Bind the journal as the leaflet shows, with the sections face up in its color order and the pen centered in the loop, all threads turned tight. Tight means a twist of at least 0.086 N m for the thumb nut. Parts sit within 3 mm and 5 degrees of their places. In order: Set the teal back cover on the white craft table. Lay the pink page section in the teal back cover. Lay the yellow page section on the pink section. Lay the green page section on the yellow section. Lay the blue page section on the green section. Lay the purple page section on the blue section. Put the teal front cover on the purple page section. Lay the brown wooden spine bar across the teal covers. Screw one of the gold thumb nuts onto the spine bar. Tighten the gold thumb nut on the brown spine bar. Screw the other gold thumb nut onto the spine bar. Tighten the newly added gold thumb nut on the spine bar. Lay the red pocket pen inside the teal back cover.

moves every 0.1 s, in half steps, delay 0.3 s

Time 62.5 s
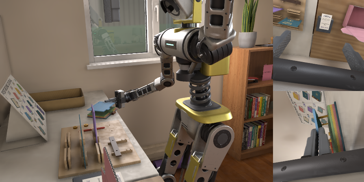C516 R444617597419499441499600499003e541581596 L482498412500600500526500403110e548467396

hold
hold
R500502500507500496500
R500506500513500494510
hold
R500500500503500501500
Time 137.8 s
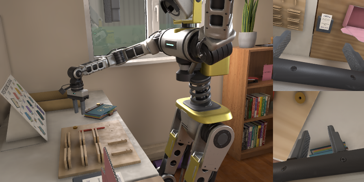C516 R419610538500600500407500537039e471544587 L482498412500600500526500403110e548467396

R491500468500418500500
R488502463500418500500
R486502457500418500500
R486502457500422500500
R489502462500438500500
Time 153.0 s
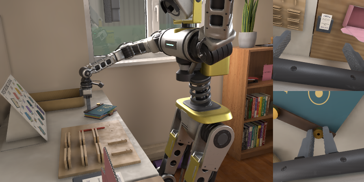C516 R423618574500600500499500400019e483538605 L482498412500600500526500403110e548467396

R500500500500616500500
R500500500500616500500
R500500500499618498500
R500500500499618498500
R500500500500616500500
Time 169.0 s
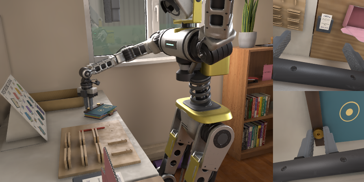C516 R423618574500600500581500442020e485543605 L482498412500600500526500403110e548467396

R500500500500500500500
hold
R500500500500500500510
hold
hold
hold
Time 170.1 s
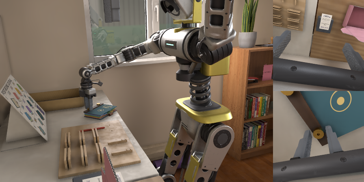C516 R423618574500600500579500439030e485543605 L482498412500600500526500403110e548467396

R500500500500384500500e498492501
R500500500500384500500
R498500501500384500500
R500500500500382500500
R500500500500382500500
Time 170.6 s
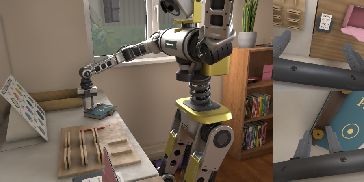C516 R423618574500600500595500532030e484542605 L482498412500600500526500403110e548467396

R500500500500384500500
R500500500500384500500
R500500500500384500500
R500500500500384500500
R500500500500382500500e498490501
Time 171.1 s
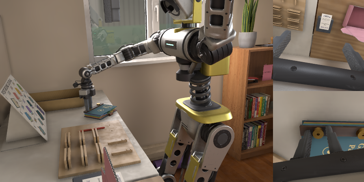C516 R423618574500600500503500600030e484541605 L482498412500600500526500403110e548467396

R500500500500382500500
R500498500498384501500
R500500500499384498500
R500500500500384500500
R499500498500384500500
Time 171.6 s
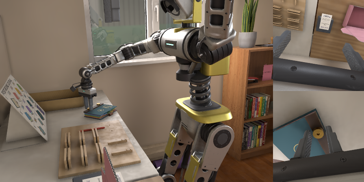C516 R423618574500600500417500556030e484540605 L482498412500600500526500403110e548467396

R500500500500382500500
R500500500500382500500
R500500500500384500500
R500500500500384500500
R500500500500384500500
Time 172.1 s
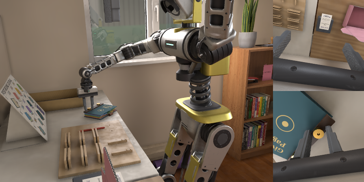C516 R423618574500600500419500441030e484540605 L482498412500600500526500403110e548467396

R500500500500384500500
R500500500500390500500
R500500500500432500500
R500500500500476500469
hold
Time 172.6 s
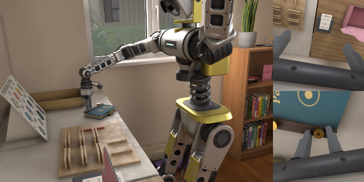C516 R423618574500600500515500401030e483539605 L482498412500600500526500403110e548467396

hold
hold
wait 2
R500504500500550500500e497496499
R500506500500600500500
R500508500500616500500
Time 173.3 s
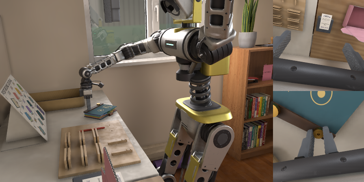C516 R423618574500600500525500403020e483539605 L482498412500600500526500403110e548467396

R500508500500618500500
R500508500500618500500
R500508500500618500500
R501508502500618500500
R501508502500618500500
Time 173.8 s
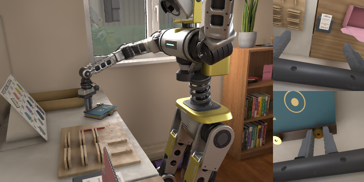C516 R423618574500600500438500422020e483539605 L482498412500600500526500403110e548467396

R501508502500618500500
R501508502500618500500e500498500
R501508502500618500500
R501508502500618500500
R501510502500618500500
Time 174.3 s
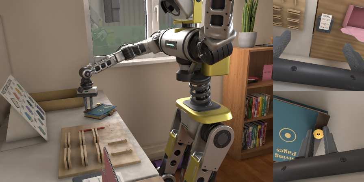C516 R423618574500600500402500521020e483540605 L482498412500600500526500403110e548467396

R501510502499618498500
R501510502499618498500
R501510502500618500500
R501510502502618499500
R501510502501618497500
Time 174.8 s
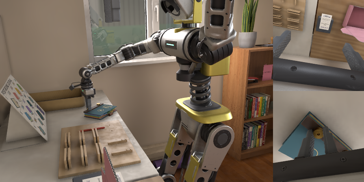C516 R423618574500600500465500593020e484541605 L482498412500600500526500403110e548467396

R501510502499618498500
R501510502500620500500
R500510500502620499500e499500498
R500510500502618499500
R500510500500618500500
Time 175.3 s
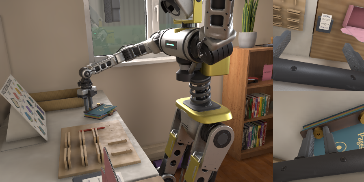C516 R423618574500600499576500565020e484542605 L482498412500600500526500403110e548467396

R500510500500618500500
R500510500500620500500
R500510500500612500500
R500510500500570500500
hold
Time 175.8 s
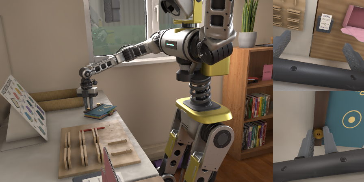C516 R423619574500600500596500472020e484543605 L483498412500600500526500403110e548467396

R500510500499506498500
hold
hold
R500504500500502500500
R500500500500502500511
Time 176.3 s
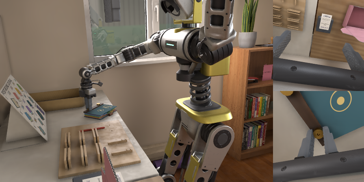C516 R423619574500600500569500427020e485543605 L482498412500600500526500403110e548467396

hold
hold
hold
R500500500500492500500
R500500500500456500500
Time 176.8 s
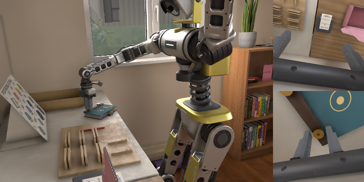C516 R423619574500600500568500427031e485543605 L482498412500600500526500403110e548467396

R500500500500416500500
R501500502500396500500
R501500502500394500500
R500500500498394501500
R499500498498392501500
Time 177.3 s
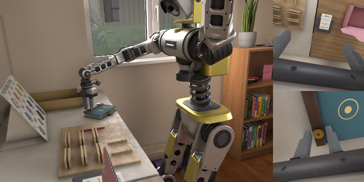C516 R423619574500600500596500472031e485543605 L482498412500600500526500403110e548467396

R500498500500392500500e498490501
R500500500500394500500
R500500500500394500500
R500500500500394500500
R500500500500394500500
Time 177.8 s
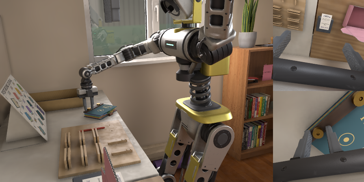C516 R423618574500600500581500559031e484542605 L482498412500600500526500403110e548467396

R500500500500392500500
R500500500500392500500
R500500500500394500500
R500500500498394501500
R500500500498394501500
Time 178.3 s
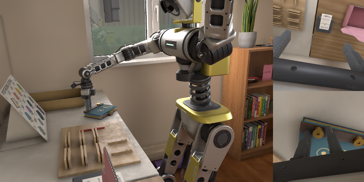C516 R423618574501600500482500598031e484541605 L482498412500600500526500403110e548467396

R500500500500394500500
R499500498500400500500
R499500498500438500500
R500500500500478500469
hold
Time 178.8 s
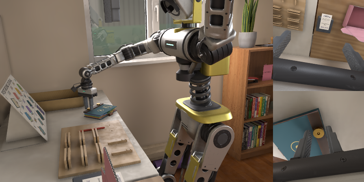C516 R423618574500600500408500538031e484541605 L482498412500600500526500403110e548467396

hold
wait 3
R500504500500550500500e497496499
R500508500500598500500
R501508502500614500500
R501506502500616500500
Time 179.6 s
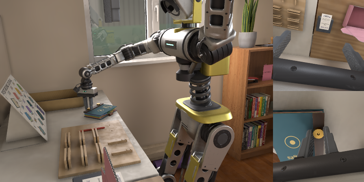C516 R423618574500600500406500534021e483540605 L482498412500600500526500403110e548467396

R501508502500616500500
R501508502500616500500
R503508501499616498500
R503508501499618498500
R503510501499618498500
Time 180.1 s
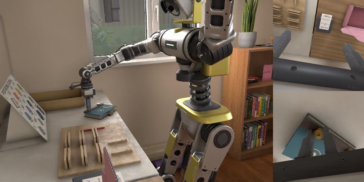C516 R423619574500600500474500597020e484541605 L482498412500600500526500403110e548467396

R503510501499608498500
R503510501500568500500
hold
R502510499499506498500
hold
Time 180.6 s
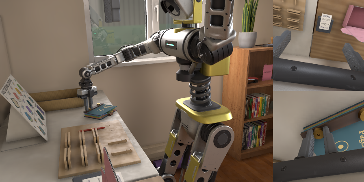C516 R423619574500600500576500565020e484542605 L482498412500600500526500403110e548467396

hold
R502510499500548500500e496498498
R502510499500588500500
R502510499499566498500
R502510499499526498500
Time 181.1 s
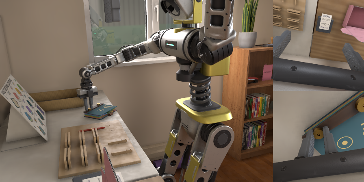C516 R423619574500600500582500557020e484542605 L482498412500600500526500403110e548467396

hold
hold
R501510497500548500500
R501510497500590500500
R501510497498566501500
